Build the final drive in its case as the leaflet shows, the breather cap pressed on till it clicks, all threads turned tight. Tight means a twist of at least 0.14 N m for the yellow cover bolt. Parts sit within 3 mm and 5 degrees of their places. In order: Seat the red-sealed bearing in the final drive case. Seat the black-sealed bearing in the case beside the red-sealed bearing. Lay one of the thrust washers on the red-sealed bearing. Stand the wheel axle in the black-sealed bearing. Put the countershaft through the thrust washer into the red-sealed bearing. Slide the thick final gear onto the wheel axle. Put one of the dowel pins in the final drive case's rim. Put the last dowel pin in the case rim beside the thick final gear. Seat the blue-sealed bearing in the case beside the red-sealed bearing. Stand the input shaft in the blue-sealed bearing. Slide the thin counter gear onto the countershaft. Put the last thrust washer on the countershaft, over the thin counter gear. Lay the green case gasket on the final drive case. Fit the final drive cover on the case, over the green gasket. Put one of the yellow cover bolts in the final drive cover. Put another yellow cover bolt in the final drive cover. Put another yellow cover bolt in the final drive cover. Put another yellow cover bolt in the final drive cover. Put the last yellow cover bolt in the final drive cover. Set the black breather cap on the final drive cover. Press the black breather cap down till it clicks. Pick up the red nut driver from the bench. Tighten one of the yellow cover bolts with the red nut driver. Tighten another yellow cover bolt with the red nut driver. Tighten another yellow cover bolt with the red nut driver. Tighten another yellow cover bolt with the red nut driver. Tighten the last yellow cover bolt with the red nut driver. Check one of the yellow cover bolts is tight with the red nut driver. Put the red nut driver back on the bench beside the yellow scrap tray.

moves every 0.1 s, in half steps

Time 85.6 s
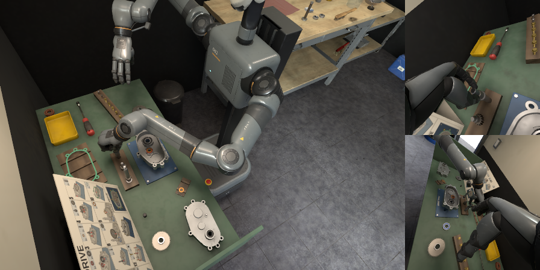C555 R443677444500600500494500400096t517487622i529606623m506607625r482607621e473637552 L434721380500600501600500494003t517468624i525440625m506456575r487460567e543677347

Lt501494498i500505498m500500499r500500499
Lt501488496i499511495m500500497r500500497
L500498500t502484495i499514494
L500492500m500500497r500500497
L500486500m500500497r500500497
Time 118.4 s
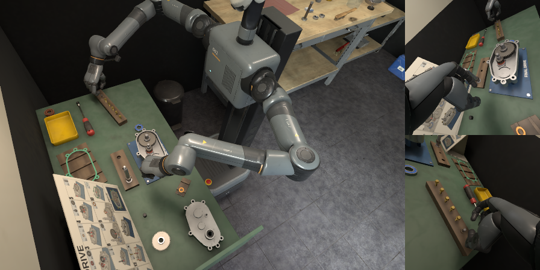C555 R397731465500600501464501407010t518528608i526565609m506544575r487540567e465657548 L480709347500600500594500467012t517474624i525433625m506457575r487460567e591656335

R500512500
R500522502
R498530500
R498532498e493510491
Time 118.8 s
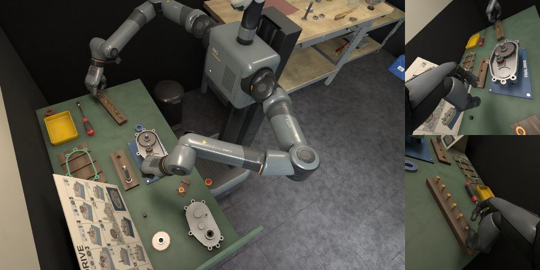C555 R397735465500600501464501407010t518528608i526565609m506544575r487540567e464659547 L480709347500600500594500467012t517474624i525433625m506457575r487460567e591656335

R498528500
R500520502498502500500
R502516500
R500514500500500500500
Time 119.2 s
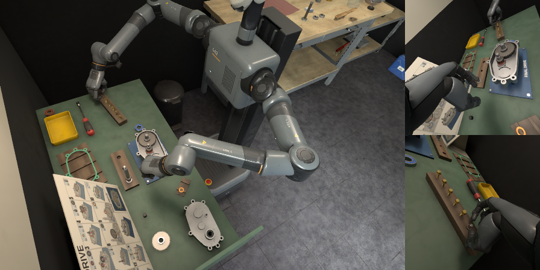C555 R396740465500600500463500407010t518528608i526565609m506544575r487540567e464661546 L480709347500600500594500467012t517474624i525433625m506457575r487460567e591656335

R500510500
hold
hold
Rt500503500i500497500
Rt500505500i500495500
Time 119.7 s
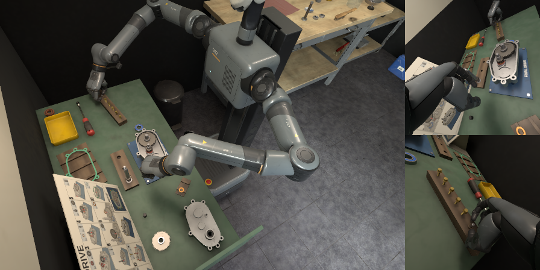C555 R396742465500600500464500407010t518528608i526564609m506544575r487540567e463661546 L480709347500600500594500467012t517474624i525433625m506457575r487460567e591656335

hold
Ri500495500
Ri500495500
Ri500495500
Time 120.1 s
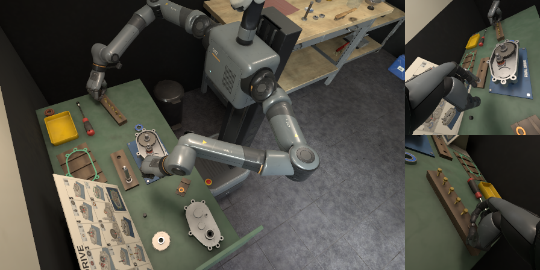C555 R396742465500600500464500407002t518533608i525558609m506544575r487540567e463661546 L480709347500600500594500467012t517474624i525433625m506457575r487460567e591656335

Rt500502500i500497500
Rt499504500i500501500
Rt500501499i500498499m500500499
Rt500503498i499496497m500500497r500500497
Ri500495497
Rt501504498i500495497m500500497r500500497
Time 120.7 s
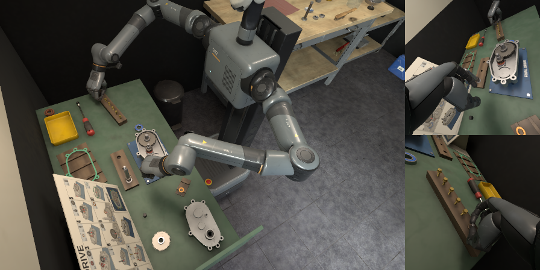C555 R396742465500600500464500407001t517533608i525557609m506544573r487540565e463661546 L480709347500600500594500467012t517474624i525433625m506457575r487460567e591656335

R500498500i500495498m500500497r500500497
R500494500m500500497r500500497
R500488500m500500497r500500497
R500480500
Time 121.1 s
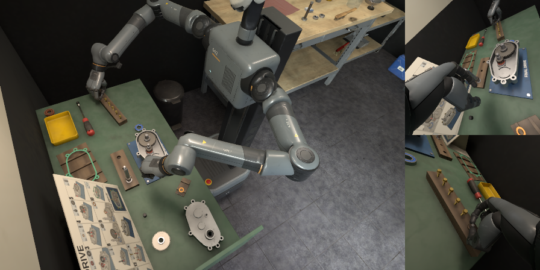C555 R396741465500600500463500407001t517533608i525556609m506544570r487540561e463661546 L480709347500600500594500467012t517474624i525433625m506457575r487460567e591656335

R500474500m500500497r500501498
R500470500
R500470500
R500482500t500503499i500497499m500501498r500501498
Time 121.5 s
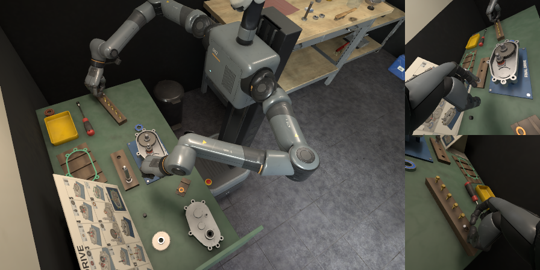C555 R396735465500600500463500407000t518536606i524552607m506544567r487541559e464658547 L480709347500600500594500467012t517474624i525433625m506457575r487460567e591656335

Ri500498500
Rt499500502i500500502m500500509r500499508
Rt500503502i500499502
Rt500504501i500499501
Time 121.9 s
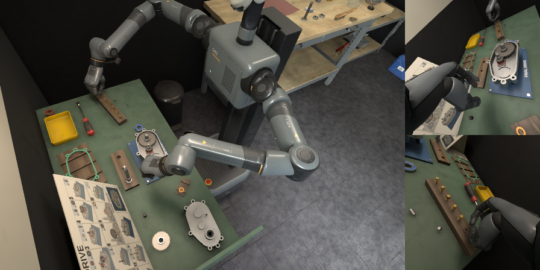C555 R396734465500600500464500407000t517537607i524551609m506544573r487540564e464658547 L480709347500600500594500467012t517474624i525433625m506457575r487460567e591656335

Rt500505500
Rt500502499i500498499
Rt501502498i500497498m500500497r500500498
R506496494500502500500t501502498r500500497
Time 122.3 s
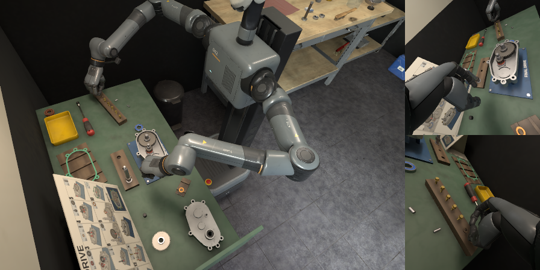C555 R396734465500600500464500407000t517540608i524551609m506544575r487540567e464658547 L480709347500600500594500467012t517474624i525433625m506457575r487460567e591656335

R511494491500504500500m500500497
R506496494500504500500t500502499m500500497r500500497
R502498498m500500497
Rr500501498
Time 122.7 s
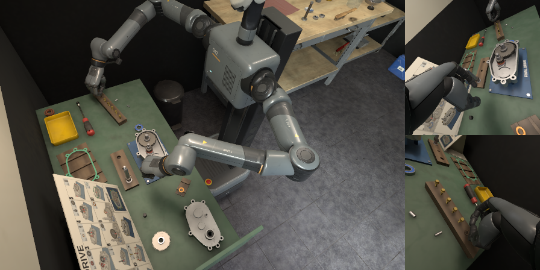C555 R398733464500600500461500408000t517540607i524551609m506544570r487540563e464657547 L480709347500600500594500467012t517474624i525433625m506457575r487460567e591656335

hold
Lt499502500i500497500
Rr500500499 Lt499511502i501486502
Lt500525501i503473501
Rm500500499 Lt500534499i503468499
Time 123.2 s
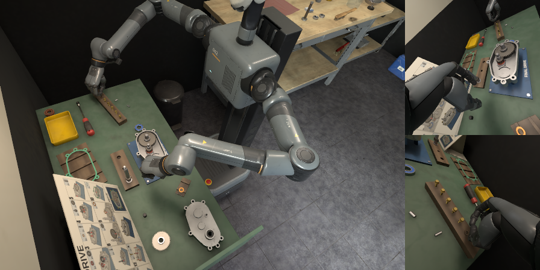C555 R398733464500600500461500408000t517540607i524551609m506544569r487541561e464657547 L480709347500600500594500467022t516480625i526425627m506457575r487460567e591656335

Lt501529497i503475497
Ri500498499
hold
hold
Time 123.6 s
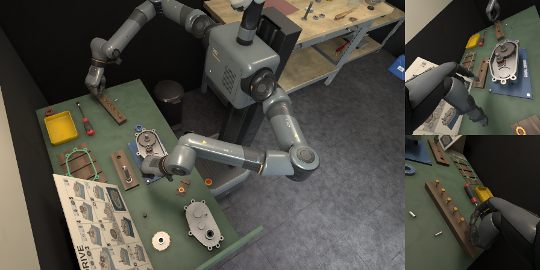C555 R398733464500600500461500408000t517540607i524551609m506544569r487541561e464657547 L480709347500600500594500467069t517512622i529396624m506457575r487460567e591656335

R502488496t500501499 L495500512t500499500i500501500
R505472492500498500500 L488500525500502502500t500494502i500506501
R507454486500496500500 L479500541498502502500t500489502i499511501
R511440483500494500500 L472498552498502502500t499485500i499509499
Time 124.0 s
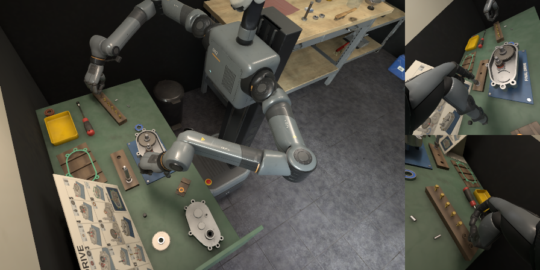C555 R398729463500600500462500407000t517539607i524550609m506544569r487541561e465655548 L479709351500600500594500466063t517510623i528403626m506457575r487460567e589658335

R514422479500492500500 L463500567498504504500t500487497
R516408473500492500500 L458500579496506504500t500490492i500505493
R516402471500492500500 L453500589496506504500t500489486i499509487
R516398471500492500500 L451500593498504506500t500489487i499511485
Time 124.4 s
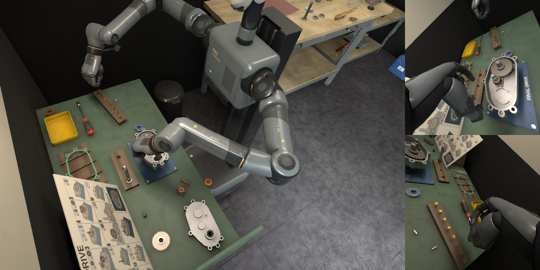C555 R402709457499600500468500405000t517539607i524550609m506544569r487541561e465650548 L469709368498600497593501463038t517491617i527416620m506457575r487460567e578664335

R516400471500492498500 L451500593498504506500t500489491i499511489
R518406473500492498500 L451500593496506506500t500490496i499511495e423522514
R514418477500494500500 L451500593496506506500t500490499i499510499e420522520
R511434481500496500500 L451500593498506506500t500494500i500503500e420524526
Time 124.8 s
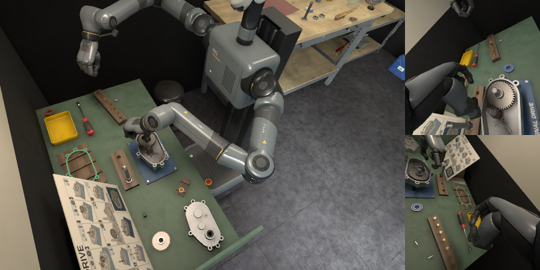C555 R405688451500600500473500404000t517539607i524550609m506544569r487541561e464646545 L457709388494600495591503459018t517478608i526430609m506457575r487460567e561670338

R507452484500496500500e493486487 L451498595498506506500t500499499i500501499m500500499r500500499
R505468490e495490492 L451498593496504506500t500504500i500502500m500499500r500500501
R502482496t501502500i500498499 L451500593498504506500t500501500i500505500r500500501
L453502593498506504500t500498500r500500501
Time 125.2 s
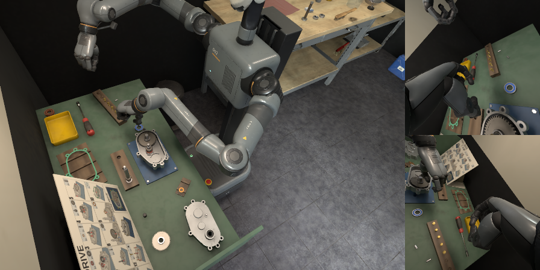C555 R407681448500600500475500403000t517539607i524550609m506544569r487541561e463645544 L446709409490599493590506456017t517478608i526433609m506456575r487460567e543674346

L453508593496506504500t500496500i500503500
L451516591496506506500t500495500
L453528587498506506500t500499500i500501500m500501500r500500499
L456540583498504506500t501497499i500504499m500501498r500500498
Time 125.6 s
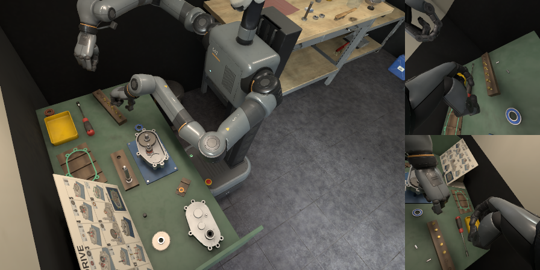C555 R406681449500600500475500403000t517539608i524550609m506544569r487541561e463645544 L435713428487599490587506452011t517473608i526436609m506456575r487460567e527677359

L458548581496504506500t500499500i500501500m500501500r500500499
Rt500502499 L460552579496506506500t500498499i500502499m500500499
L458554579498506506500t499500501i500498501m500500501r500500501
L458556577498506506500e466514576
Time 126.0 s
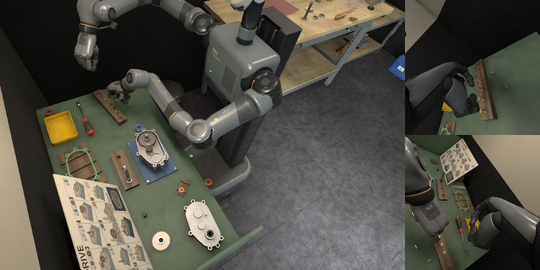C555 R406681449500600500475500403000t517539607i524550609m506544569r487541561e463645544 L425724446484598488585507448008t517471607i525438608m506457574r487460566e517681375

L460554573498506506500e470510578
L463550569498504506500e476510580
L467542560498504504500e480502573
L474534546498504504500e482488559
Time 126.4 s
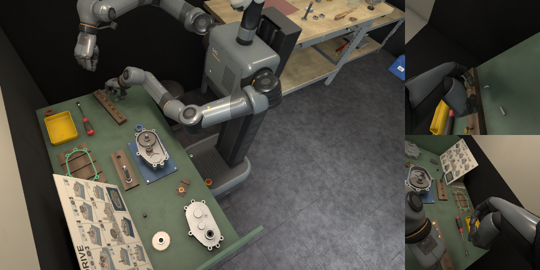C555 R406681449500600500475500403000t517539607i524550609m506544569r487541561e463645544 L417734461481597486583508445009t517472608i526436609m506457575r487460567e511682393

L481524533e487484541
L486516521e494486528
L493508508500500502500
hold
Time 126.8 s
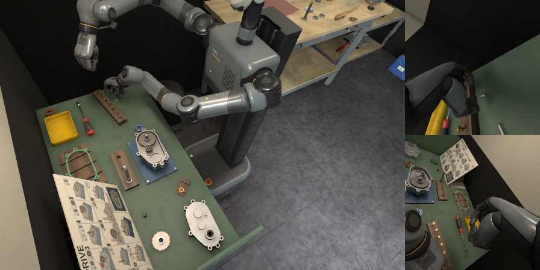C555 R406680449500600500475500403000t517539607i524550609m506544569r487541561e463645544 L414738467480597485582509444009t517472608i526436609m506457575r487460567e509679400

hold
hold
L500512500e498496502
L498524500502500500500e498492504
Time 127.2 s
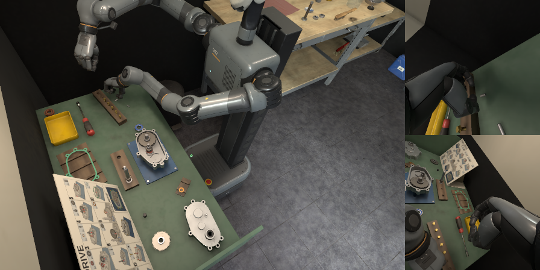C555 R406681448500600500475500403000t517539607i524550609m506544569r487541561e463645544 L414739467479597485582509444009t517472608i526436609m506457575r487460567e509679400

L498532500e500494506
L500534498e497492508
Ri500499499 L502528498e497494508
Rt501501499 L500520500e499496508
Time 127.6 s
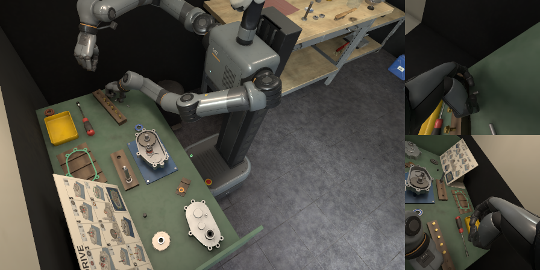C555 R406680449500600500475500403000t517539607i524550609m506544569r487541561e463645544 L414746466479597486582509444009t517472608i526436609m506457575r487460567e508677401

L500518500e499498508
Ri500498499 L500514500e500498506
L500508500
Lt501500500
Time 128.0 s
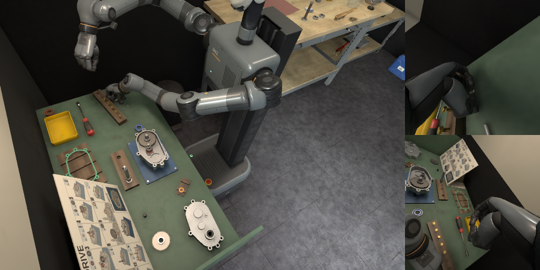C555 R407680449500600500475500403000t517539607i524550609m506544569r487541561e463645544 L414749466479597486582509444009t516471607i526436609m506457575r487460567e508677403

hold
Lt501498500i500503500
Lt501496501i500505500
hold
Rt500502499 Li500505500
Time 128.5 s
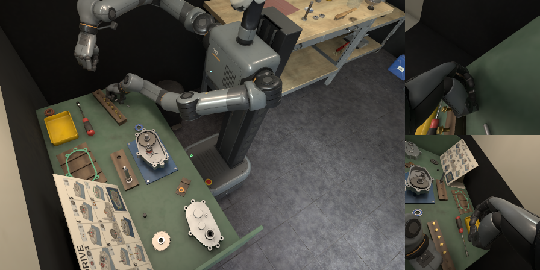C555 R407680448500600500475500403000t517539607i524550609m506544569r487541561e463645544 L414749466479597486582509444004t517468607i525440609m506457575r487460567e508677403

Li499505500
Lt500498500i499505500
Lt500497500i499505500
Lt500497500i499505500
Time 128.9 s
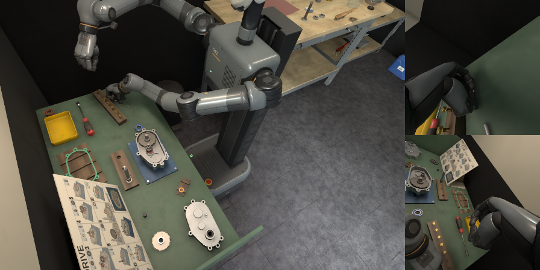C555 R407680449500600500475500403000t517539607i524550609m506544569r487541561e463645544 L414749466479597486582509444000t517466607i525446609m506457575r487460567e508677403

Lt501496500
Lt501500499i500501499
Lt501497498i500502498m500500497r500500497
Li500503498
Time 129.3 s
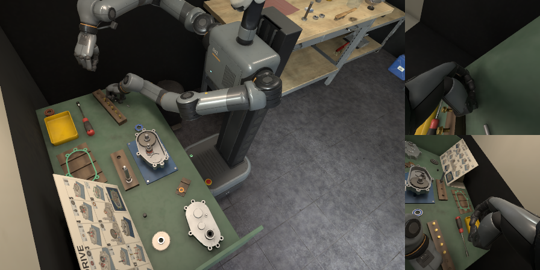C555 R407680449500600500475500403000t517539607i524550609m506544569r487541561e463645544 L414749467479597486582509444000t517465607i524447608m506457574r487460566e508677403

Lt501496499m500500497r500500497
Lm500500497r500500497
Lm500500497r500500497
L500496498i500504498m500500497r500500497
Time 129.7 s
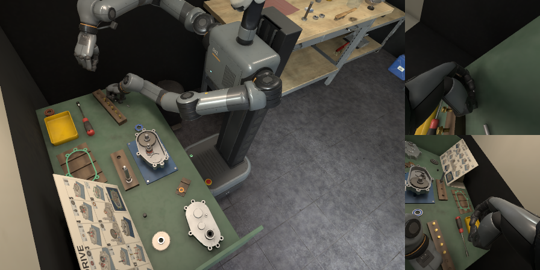C555 R407680449500600500475500403000t517539607i524550609m506544569r487541561e463645544 L414749467479597486582509444000t517465607i524447609m506456570r487460562e508677403

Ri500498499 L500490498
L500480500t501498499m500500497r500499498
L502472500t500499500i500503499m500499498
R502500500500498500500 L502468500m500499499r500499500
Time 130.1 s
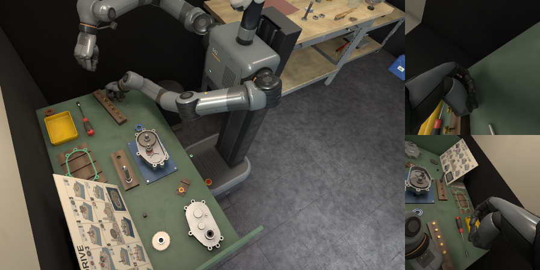C555 R406681449500600500475500403000t517539607i524550609m506544569r487541561e463645544 L414745466479597486582509444000t517465607i524447609m506456567r487459559e507675401

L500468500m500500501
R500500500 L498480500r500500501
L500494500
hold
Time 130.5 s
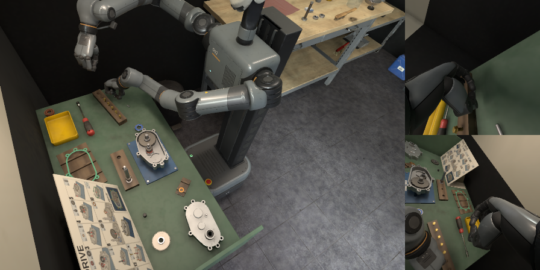C555 R406681449500600500476500403000t517539607i524550609m506544569r487541561e463645544 L414741466479597486582509444000t517465607i524448609m506456568r487459560e507672400

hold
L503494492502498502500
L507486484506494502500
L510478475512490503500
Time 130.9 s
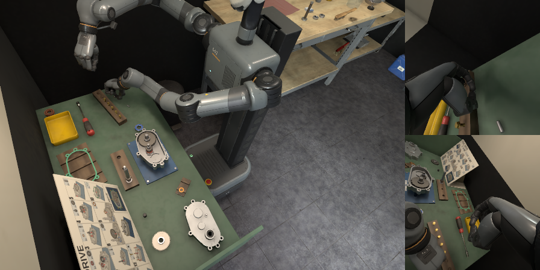C555 R406681449500600500476500403000t517539607i524550609m506544569r487541561e463645544 L415739464478597488584512447000t517465607i524448609m506456568r487459560e507672397

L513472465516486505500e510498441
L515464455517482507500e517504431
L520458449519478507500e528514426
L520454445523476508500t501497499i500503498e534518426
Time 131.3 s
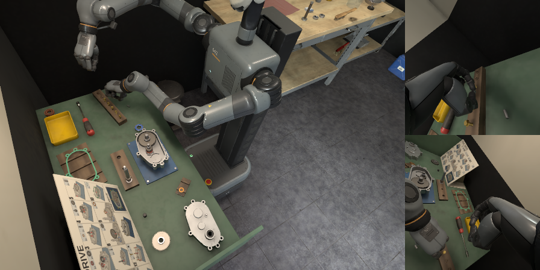C555 R406681449500600500476500403000t517539607i524550609m506544569r487541561e463645544 L418730455474597498590524462000t517465607i524448609m506456568r487459560e512674382

L520454441525476510500i500504498e540518427
L523454440523474510500t501496499m500500499e543524435
L522452442523474508500i500505497r500499499e544526443
L522452442525474508500m500499498r500499498e546524447
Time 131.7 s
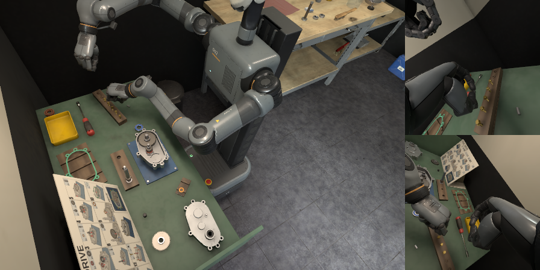C555 R406681449500600500476500403000t517539607i524550609m506544569r487541561e463645544 L423719442466593510593535486000t517465608i524448609m506456567r487458560e521679367

L520454441525474510500
L520458443523476510500
L520462443523476508500
L523468440525476508500
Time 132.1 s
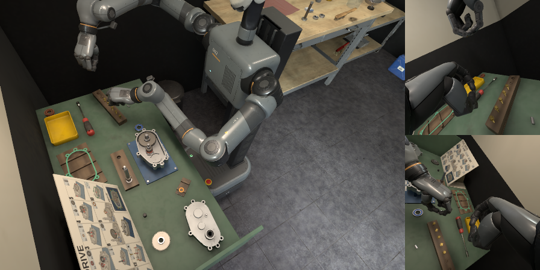C555 R406681449500600500476500403000t517539607i524550609m506544569r487541561e463645544 L427710430457588520590542511000t517465608i524448609m506455566r487458558e532684358

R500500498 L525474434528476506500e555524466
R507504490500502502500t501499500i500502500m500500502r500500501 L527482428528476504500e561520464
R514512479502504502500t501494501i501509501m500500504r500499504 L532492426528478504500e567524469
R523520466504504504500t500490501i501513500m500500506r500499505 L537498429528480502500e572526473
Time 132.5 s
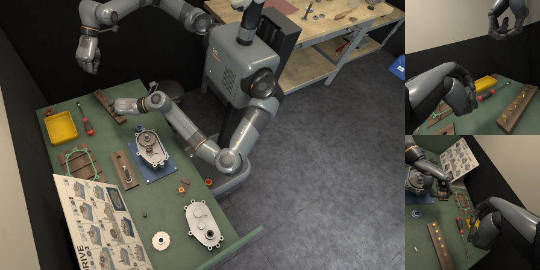C555 R408683446499600501474500403000t517536607i525555609m506544571r487541563e462645543 L434707415449581530585540535000t517465608i524448609m506455566r487458558e545690351

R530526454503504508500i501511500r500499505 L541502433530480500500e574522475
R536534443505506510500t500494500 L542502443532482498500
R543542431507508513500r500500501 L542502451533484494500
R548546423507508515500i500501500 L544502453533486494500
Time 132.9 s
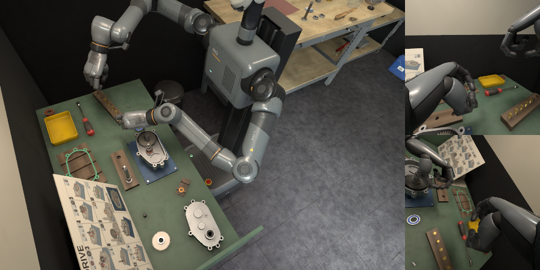C555 R417691432491599506469503405009t517529608i525564609m506544575r487540567e458649538 L443706403446573542580528554000t517463607i524451607m506455566r487458558e561694347

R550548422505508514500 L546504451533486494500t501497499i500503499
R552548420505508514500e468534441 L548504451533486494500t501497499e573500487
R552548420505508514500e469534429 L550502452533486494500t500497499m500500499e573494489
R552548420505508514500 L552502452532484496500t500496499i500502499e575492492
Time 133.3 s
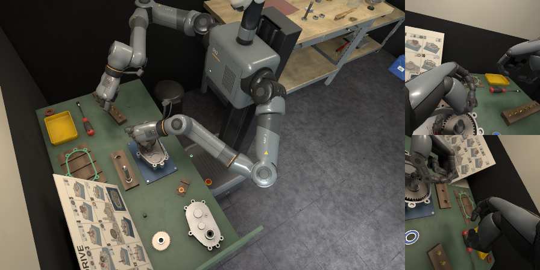C555 R428701415481598511463503407009t517529608i526564609m506544575r487540567e452656525 L454706393443563553573510567000t517462607i524451608m506455565r487458558e577694344

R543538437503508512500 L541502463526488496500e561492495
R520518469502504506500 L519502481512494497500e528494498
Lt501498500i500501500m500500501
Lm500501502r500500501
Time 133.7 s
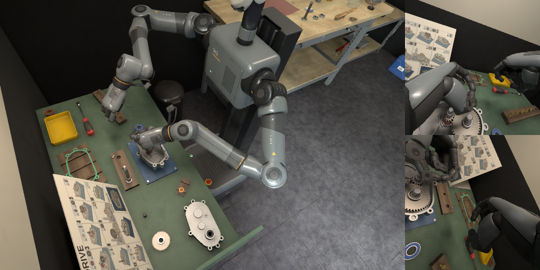C555 R432705409477597513460503408009t517529608i526564609m506544575r487540567e449661516 L458707389442559556571503571000t517462608i524451608m506455565r487458558e585693344

L498500504500500500500t501498499m500501503r500501502
hold
hold
R502498504500498498500 L496504498496502500500i500501499m500500501r500500501
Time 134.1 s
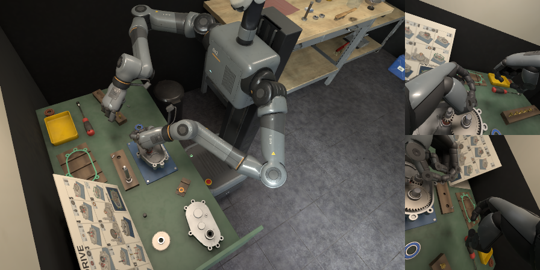C555 R432705409477597513461503408009t517529608i526564609m506544575r487540567e449661516 L458707389442559556571503571000t517462607i524450609m506456568r487459560e585693344

R503496510498494494500 L492506499492506497500t500502500i500496500m500500503r500500502
R503496516497490492500 L486510499488508495500t500506500i501490500m500500505r500501505
R502494520497486490500 L482514495484510495500t500509500i501487500m500500506r500501505
R508492529497482486500 L478518494478514494500r500501504
